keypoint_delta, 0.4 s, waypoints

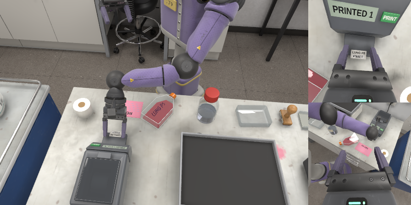R -116 450 694, 32 45 -83, -87 -20 -45, 68. L -132 695 408, -7 77 -64, -99 0 10, 50. Camera 733, 0 79 61, 100 0 0

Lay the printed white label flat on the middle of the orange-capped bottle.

R500500500 L501501510499499500499499500
